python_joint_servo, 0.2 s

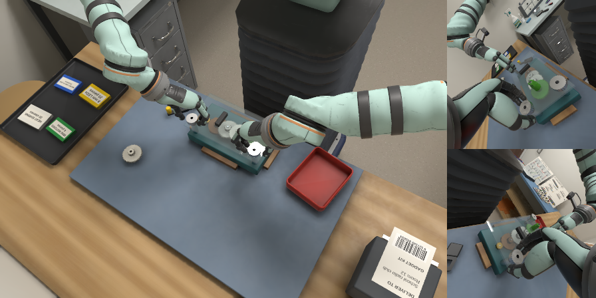R joints 66 46 -72 90 129 -71 -46, 431 -80 922, 0 -2 -100, -36 93 -2, 32, tips 13 17 105, 18 61 106, 3 61 106. L joints 69 55 -81 104 107 -47 -17, 429 92 924, 0 2 -100, -11 99 2, 32, tips 13 -17 104, 18 -62 105, 3 -61 105. Torso joints 311. Base. Camera 734 285 1558, -37 -34 -86, -55 83 -10
right.servo_j([1.161, 0.802, -1.263, 1.573, 2.244, -1.246, -0.798])
right.gripper.move(0.032)
right.move_thumb(0.013, 0.017, 0.105)
right.move_index(0.018, 0.061, 0.106)
right.move_middle(0.003, 0.061, 0.106)
left.servo_j([1.205, 0.966, -1.406, 1.813, 1.866, -0.815, -0.303])
left.gripper.move(0.032)
left.move_thumb(0.013, -0.017, 0.104)
left.move_index(0.018, -0.062, 0.105)
left.move_middle(0.003, -0.061, 0.105)
torso.move(0.311)
base.move(0.000, 0.000, 0.000)

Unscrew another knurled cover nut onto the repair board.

right.servo_j([1.159, 0.919, -1.338, 1.780, 1.872, -0.876, -0.310])
right.gripper.move(0.031)
right.move_thumb(0.012, 0.017, 0.105)
right.move_index(0.017, 0.061, 0.106)
right.move_middle(0.003, 0.062, 0.106)
left.servo_j([1.193, 0.856, -1.327, 1.610, 2.273, -1.166, -0.838])
left.move_index(0.017, -0.061, 0.105)
base.move(0.000, 0.000, -0.001)
